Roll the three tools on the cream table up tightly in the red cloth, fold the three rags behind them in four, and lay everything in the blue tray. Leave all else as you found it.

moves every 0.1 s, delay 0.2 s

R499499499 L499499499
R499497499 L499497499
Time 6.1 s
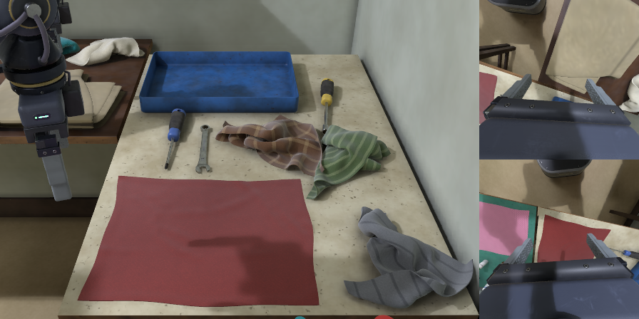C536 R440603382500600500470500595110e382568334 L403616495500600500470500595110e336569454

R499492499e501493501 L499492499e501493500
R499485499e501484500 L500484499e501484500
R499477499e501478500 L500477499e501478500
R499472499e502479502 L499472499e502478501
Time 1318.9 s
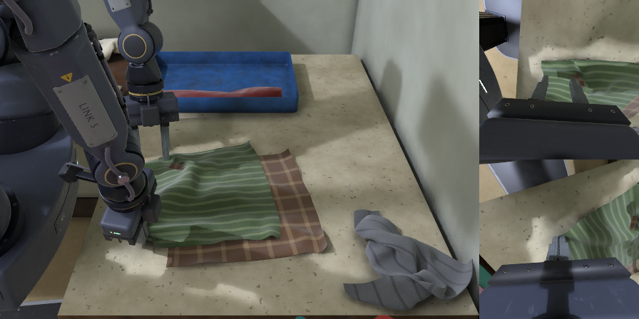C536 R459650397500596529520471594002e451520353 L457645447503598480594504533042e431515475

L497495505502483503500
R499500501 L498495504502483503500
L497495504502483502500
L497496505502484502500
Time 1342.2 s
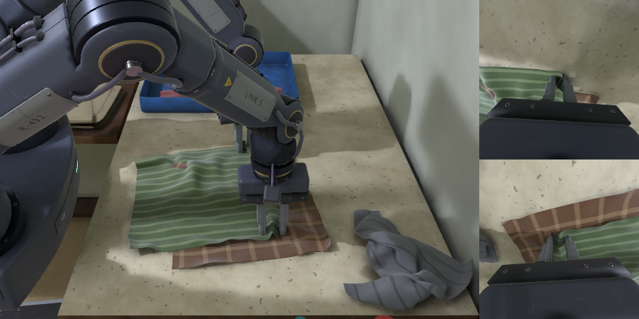C536 R515653403503600500400503498023e473542360 L504653465500600500597500523011e454533467

R500500500500500499493 L498502501
R500501500 L498503501501500500497
L498502501
R499501499500500500500 L499502501500500500500
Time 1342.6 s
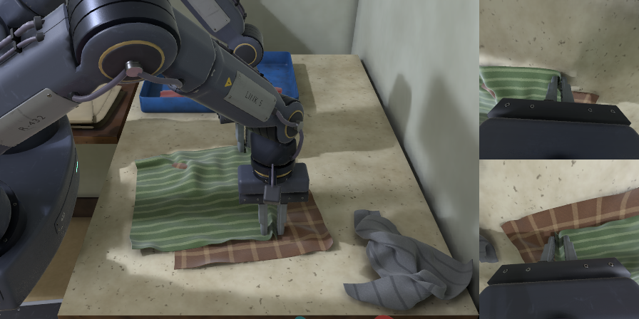C536 R515653403504600500400504498017e473542360 L503652465500600500597500523002e454532466

R500501499500500500497
L499501501500500500497
R499501499500500500497
hold
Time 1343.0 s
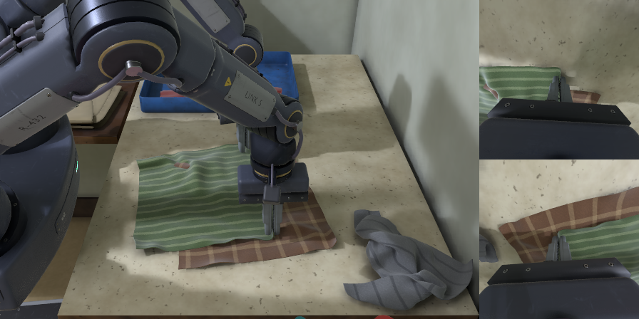C536 R515653403503600500400503498003e473542360 L503653465500600500597500523002e454533466

L499502501500500500504
R500501499500500500504
L499501501
hold
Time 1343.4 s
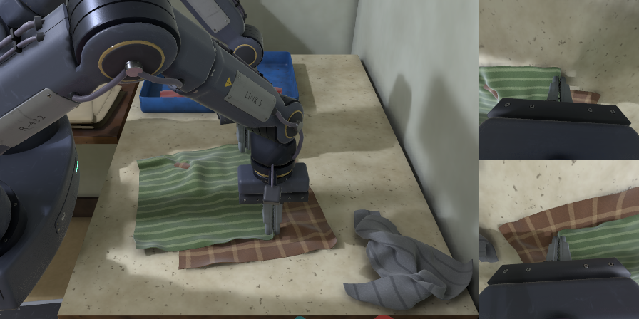C536 R515653403503600501400503498002e473542360 L503653465500600500597500523002e454533466

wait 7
R499499499 L499499501
R499497499499499499500 L499497502
R500492499 L499492502
R499486500499498500500 L499487502501501500500
R498482500499497500500 L499482502
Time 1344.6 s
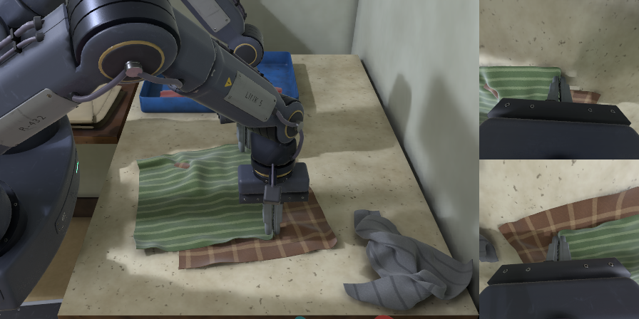C536 R515652403504600500400504497002e472542360 L503652465500600500597500523002e453532467

R496480500499496499500 L497479502501502499500
R492479499500496498500 L494478501500501497500
R489478499500496497500 L490479500500501496500
R486477498499497497500 L486478499500501495500
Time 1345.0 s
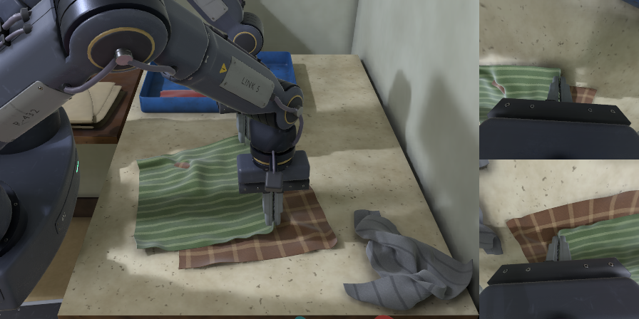C536 R514644403505600500400505492002e469537358 L503644466502600500598498521002e448527468

R484478498499497496500 L484478499500502495500
R483479498500497496500 L484478498500502495500
R482480498500497496500 L483480498501501495500
R481482497499497495500 L481482497501501494500
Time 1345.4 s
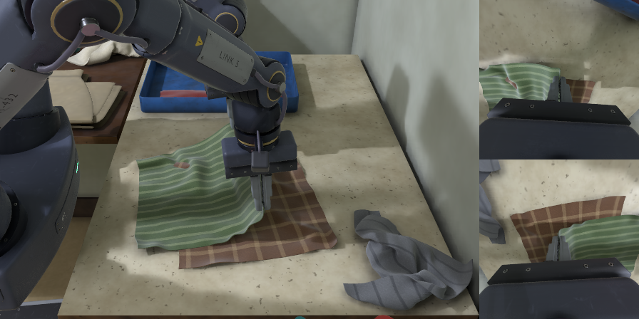C536 R508636403510600499401510488002e461529356 L498636466508600500598492519002e438519470

R479484496499498494500 L479484496500500494500
R478486496500498494500 L478486497500500494500
R478488496500499495500 L478488496500500494500
R480490497499499495500 L480490497500500495500
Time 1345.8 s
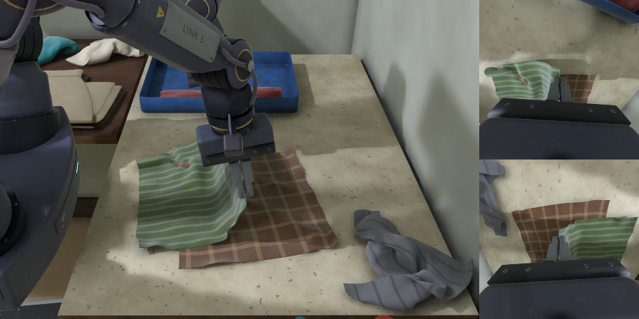C536 R501629401517598499403517485002e452521354 L490629464516599500597484519002e426512471

R482491497499499495500 L482491497500500496500
R487493498 L487494498501500497500
R491496498500500498500 L491496499501500498500
L495498499500500499500
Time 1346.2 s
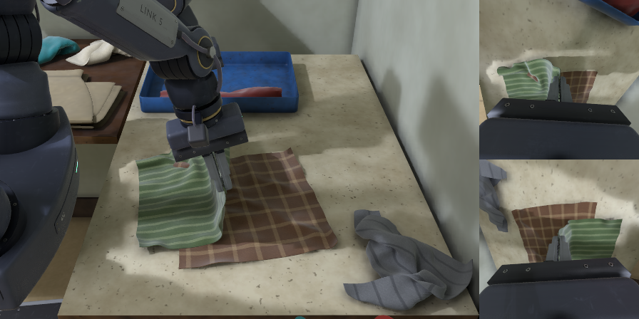C536 R493625400524597499404524483002e444516353 L482625463523597500596477518002e417509472

hold
hold
hold
hold
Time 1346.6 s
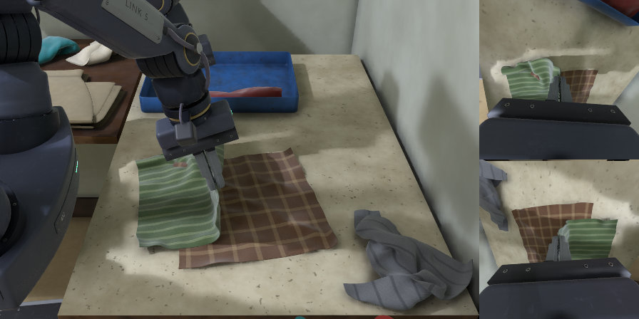C536 R492625400525597499405525483002e444516353 L481625463525597500595476518002e416508472

hold
R497500499 L497500500
R494501499500499499500 L494501500
R490503499500499498500 L490503499
R486505499500500498500 L486506499
R482507498500500497500 L482507498
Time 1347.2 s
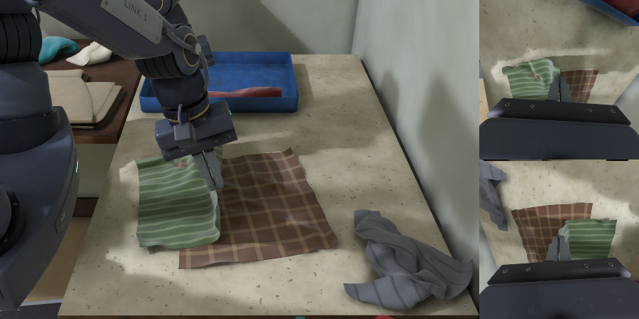C536 R490625400526597499405525483002e443515353 L479625463524597500595476518002e415508472

R479508498500499497500 L479508498
R478509498500499497500 L477509498
R479508498500499497500 L478509497
R479509497500500496500 L479509498
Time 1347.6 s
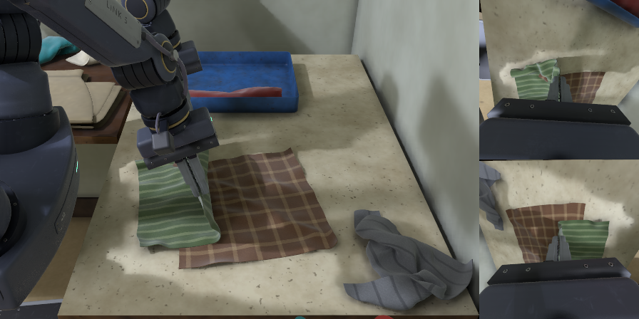C536 R483628399529596500406529482002e440514354 L472628462525597500595476518002e413507471

R479510498500500496500 L479510498
R480512498500500497500 L480512498
R482514497500499498500 L481514497
R483515497500500498500 L482515497
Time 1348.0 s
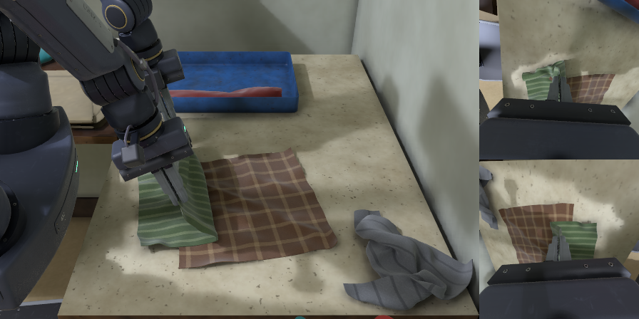C536 R475632399534594500408534482002e439512359 L464633461525597500595476518002e413507469

R483516497500500498500 L482515497
R484515497500500497500 L484515498
R484516496 L485516498
R486516497 L486516498
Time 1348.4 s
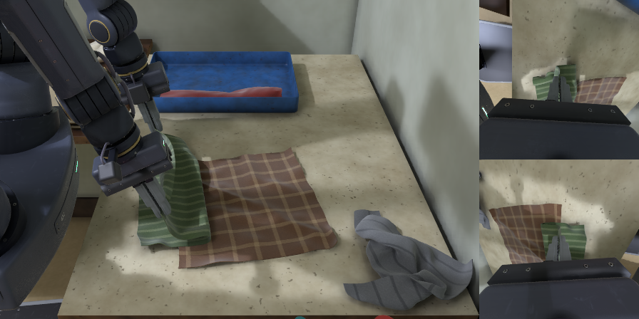C536 R468640397537593500409537481002e442514365 L456640460525597500595476518002e417508462

R488516498500500499500 L488514498
R491515498 L491512498
R492513499 L492511499
R495510499 L494508499
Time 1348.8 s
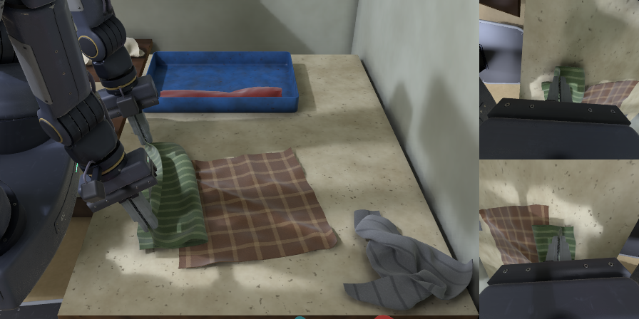C536 R463645397539592500409538481002e450519371 L452645459525597500595476518002e425512456

R496505500 L496505499
R497502500
hold
hold
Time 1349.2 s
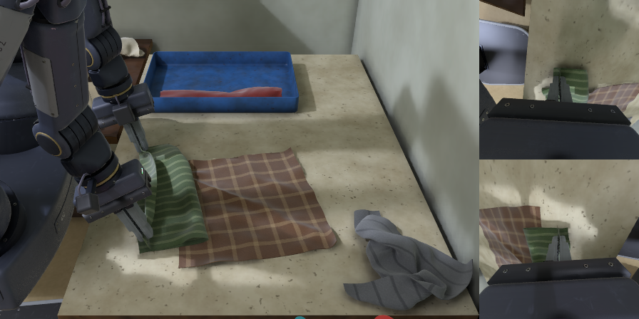C536 R461649397539592500410538481002e453522374 L450648459525597500595476518002e428514452

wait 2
R500500499 L498500501
R500500499500501499500 L497500501
R500500499500501498500 L495500502
R500500498500500497500 L495499503501500499500
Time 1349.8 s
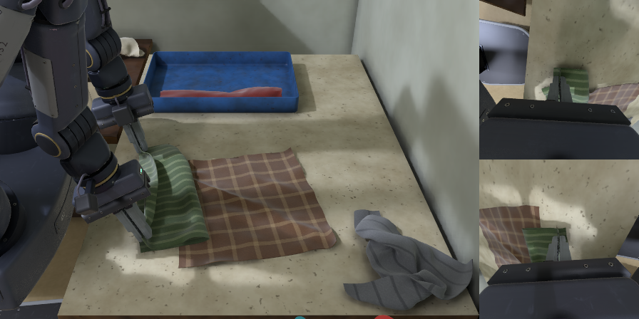C536 R461649396539592500410538481002e454522374 L450648459525597500595476518002e429514453

L495499503e499500501
R499500498499500498500 L495500502e500500503
R500500498499501498500 L494500503e500500502
R500500498499501498500 Le500500499
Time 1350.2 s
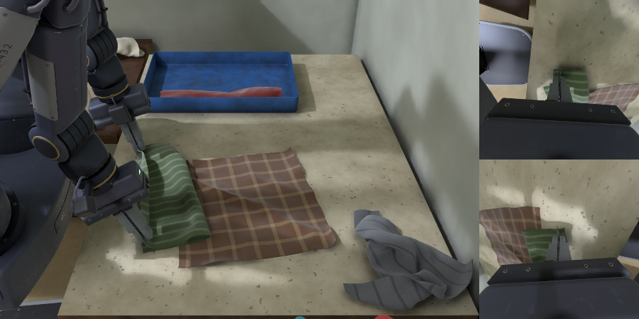C536 R462650396541591500411541482002e455523375 L448648460526597500595475518002e428514453

L497499502
hold
hold
hold
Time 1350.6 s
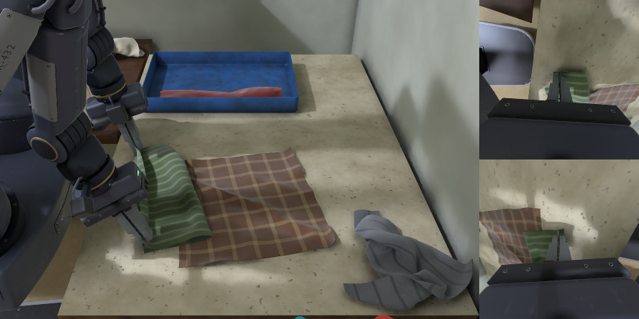C536 R462650396543590499411542482002e455524376 L447648460525597500595475518002e428514453

R499500499500500500520 L499500500500500500520
L499500500500500501500
R500500499500500499500 L499501500
R500500500 L500501499500500502500
R498500500500500500500 L499502499500500502500
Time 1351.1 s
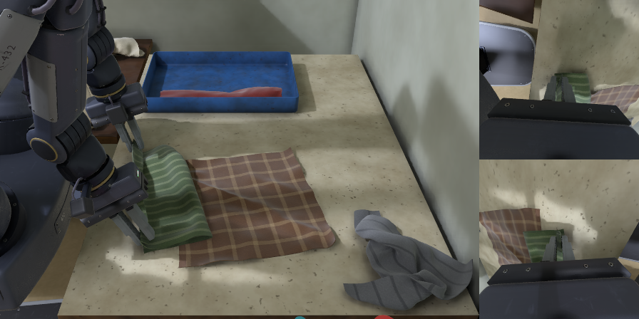C536 R462650396543590500411543482022e456524375 L447649460524597500595476518022e429514454

R496500500500500501500 L498502499500500503500
R493500500500500502500 L494501498500500504500
R491499499500500503500 L492500498500500505500
R489499498500500504500 L490500498500500505500
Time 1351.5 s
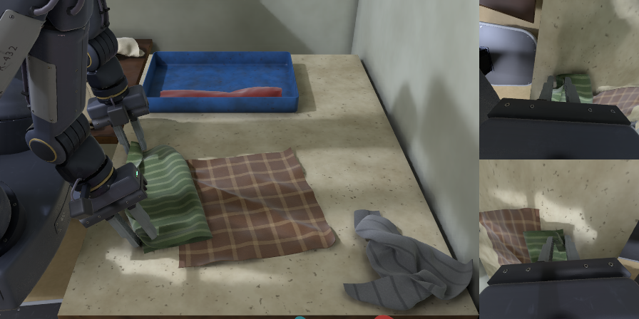C536 R461650395542591499411542482022e456524376 L446650460520598500596480518022e429514455

R488499497500500504500 L490500498500500505500
R488497497500500505500 L490498498500500505500
R489493497500500505500 L490494499500500505500
R491487498500500506500 L492488499500500505500
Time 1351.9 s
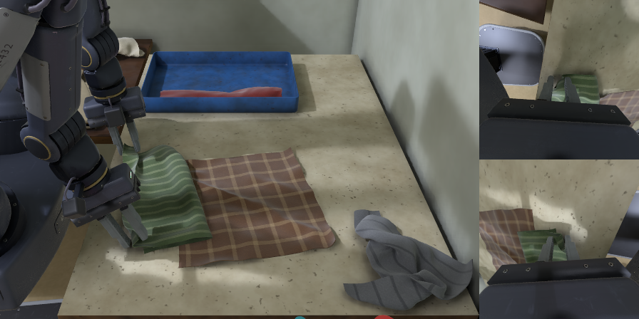C536 R456650395537593499408536482022e454522374 L442649459513599500598487518022e428513457

R493482498500500506500 L494482500500500504500
R497477498500500506500 L499477501500500503500
R501475497500500507500 L502475502500500503500
R506476497500500507500 L508476503
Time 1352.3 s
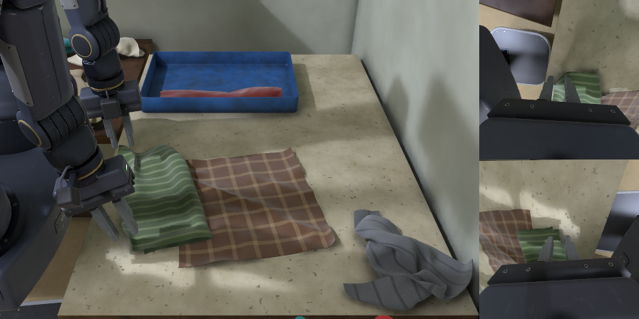C536 R454643393529596499406528482022e441514366 L440643459507600500598493518022e417508465

R509478496500500507500 L514477504500500502500
R512479496500499507500 L518478504
R513480496500499507500 L519480504
R513481497500500507500 L519482504
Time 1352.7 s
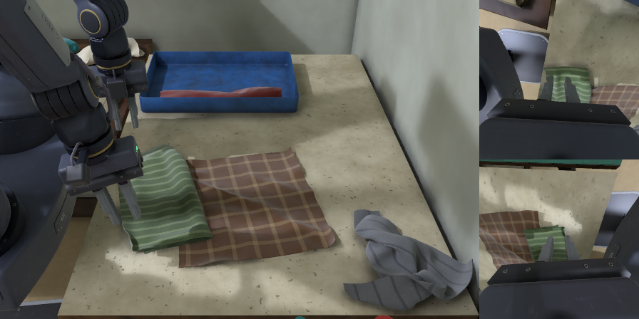C536 R457633392520598500404519482022e432511352 L446633461504600500598496518022e407506474

R511483497500500506500 L517484504
R507489498500500504500 L512488503
R504493498500500502500 L507493502
L502497501
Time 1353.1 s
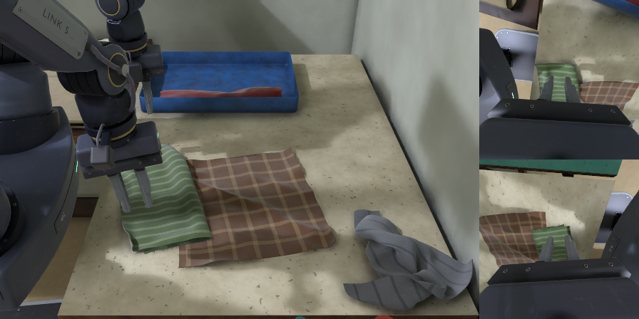C536 R462627391511599500402511482022e429511345 L453627462504600500598496518022e405506478

hold
R500499500 L499499500
hold
hold
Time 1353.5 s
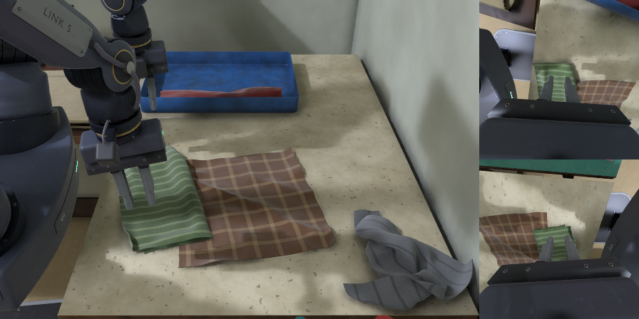C536 R463626391511599500402511482022e428511345 L453626463504600500598496518022e405506478

R497502501499499501510 L497502499500499500516
R496504501 L494504497
R494508503500498502500 L490509496500498500500
R492511504500497503500 L486512494500498501500
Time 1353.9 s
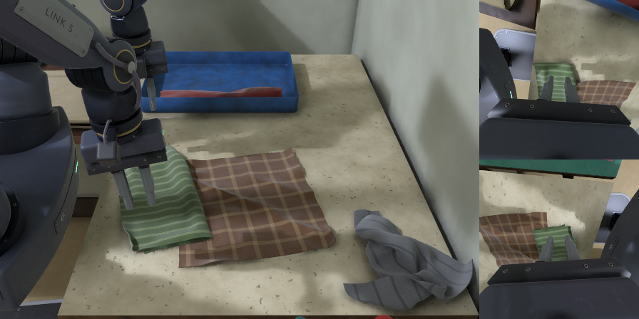C536 R463627391510600499402509481022e430511346 L453627462504600500598496519022e405506477

R489515505500496505500 L482516492500497502500
R488517506500496505500 L481519491500497502500
R488519506500496504500 L480522491500496501500
R489520506500496504500 L481523491500496501500
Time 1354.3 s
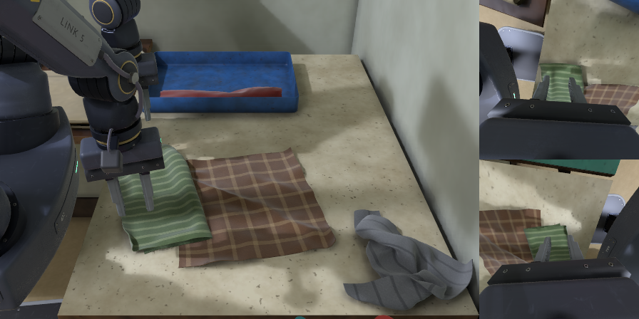C536 R459633393504600500403504477032e436513349 L447633459502600500597498523038e409506472

R490520505500496503500 L485522492499497501500
R492519503500496502500 L489521494499498501500
R494514502 L493516496
R496509501500499500500 L495510497500499500500
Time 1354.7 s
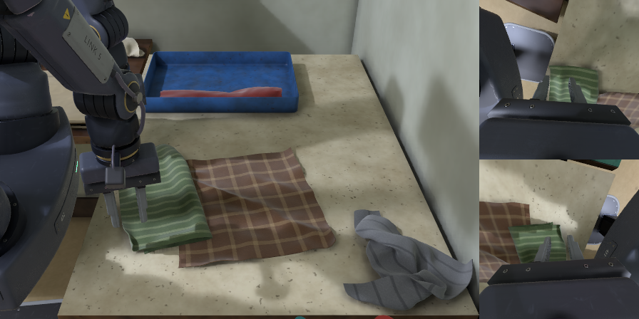C536 R455641395500600500404500471032e445516355 L441643456501600500596499527038e419509464

R498504501 L497504498
L499501499
hold
hold
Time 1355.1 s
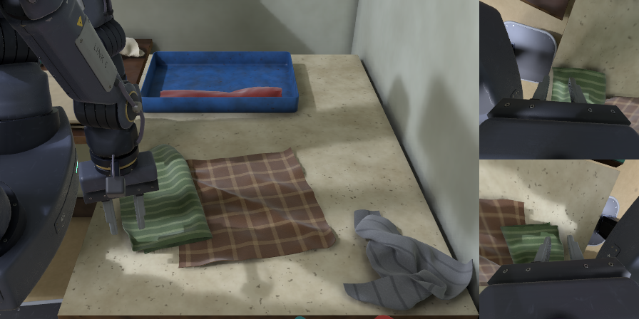C536 R455644396499600500405499470032e447517357 L440646455501600500596499528038e423511462

R499501500 L499500500
R499503500 L499502500
R499506500 L499505500
R499508500 L499507500
R500510499 L499508500
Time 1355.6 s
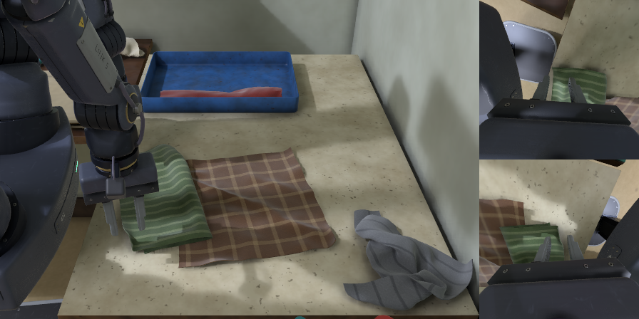C536 R455645396499600500405499470032e448518359 L439647455501600500596499528038e425511461

R500512499 L499509500
R500512500500500499500 L499509500
R499510500 L499508500
R499506499 L499505500
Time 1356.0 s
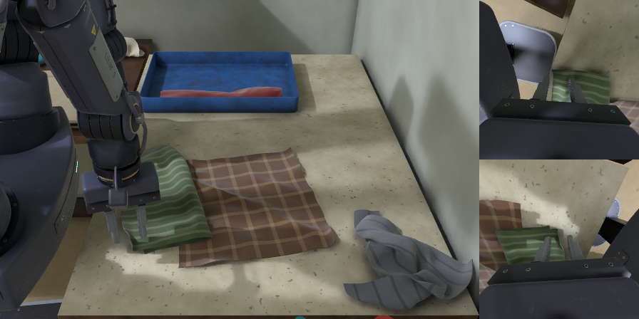C536 R455650395500600500405500470032e451520363 L439650455500600500596500528038e430514458

R499504499 L499503500
hold
hold
hold
